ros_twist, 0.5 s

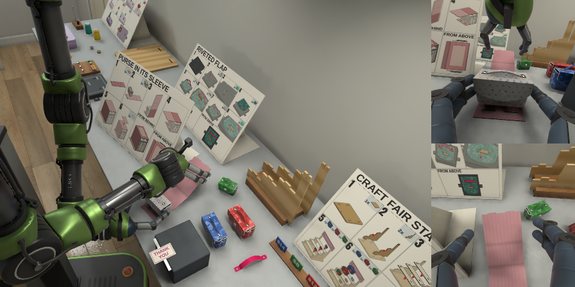R 425 138 955, 58 41 -71, 58 -81 1, 99, tips 0 -59 145, 12 57 147, -12 57 146. L 295 40 899, 80 60 -7, 60 -80 0, 87, tips 0 52 145, 12 -53 147, -12 -52 147. Base. Camera 325 -553 1725, 17 71 -69, 98 -15 9

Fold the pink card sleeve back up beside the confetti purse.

right_twist: {linear: {x: 0.006, y: 0.004, z: -0.014}, angular: {x: -0.05, y: 0.46, z: 0.19}}
right_gripper: {position: 0.100}
right_thumb: {thumb_x: 0.000, thumb_y: 0.000, thumb_z: 0.000}
right_index: {index_x: 0.000, index_y: 0.000, index_z: 0.000}
right_middle: {middle_x: 0.000, middle_y: 0.000, middle_z: 0.000}
left_twist: {linear: {x: 0.000, y: 0.000, z: 0.000}, angular: {x: 0.00, y: 0.00, z: 0.00}}
left_gripper: {position: 0.073}
left_thumb: {thumb_x: 0.000, thumb_y: 0.000, thumb_z: 0.000}
left_index: {index_x: 0.000, index_y: 0.000, index_z: 0.000}
left_middle: {middle_x: 0.000, middle_y: 0.000, middle_z: 0.000}
cmd_vel: {linear: {x: 0.000, y: 0.000}, angular: {z: 0.000}}
